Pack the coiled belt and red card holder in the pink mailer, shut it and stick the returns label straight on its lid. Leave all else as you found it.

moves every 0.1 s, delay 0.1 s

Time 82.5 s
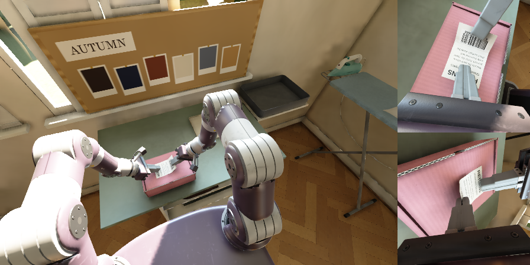C552 R469687350432573495431433472000e516580330 L452690343557574535553500415000e427584298 E478551

L500500499
hold
hold
R501499499500501500514
hold
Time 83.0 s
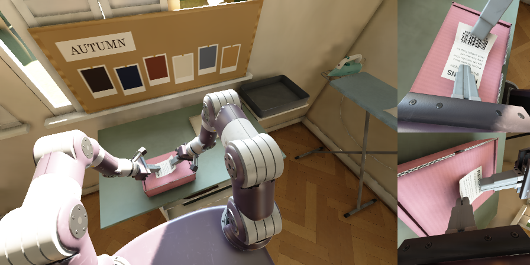C552 R469687350432573495431433471000e516580330 L452690344557574536553500415000e427584298 E478551

R501500499 L500501499
R502500499
R506499501
R511498503
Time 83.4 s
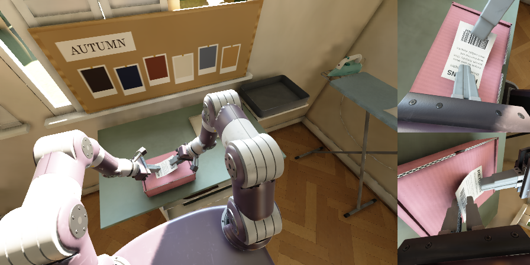C552 R469687350432573495431433472014e516580330 L452691344557574536553500415000e427584298 E478551

R518498506499500500500
R524498509
R530499511
R533501512
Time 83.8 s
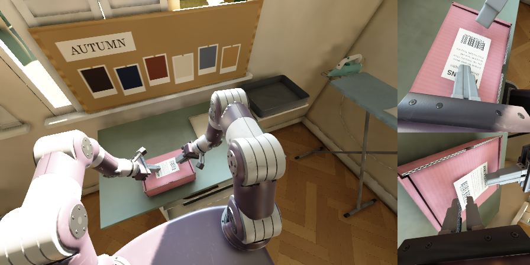C552 R477686353431573495431433473014e522580332 L452691344557574536553500415000e427584298 E478551

R533505515
R531511515
R523517514
R515521510 L501501500
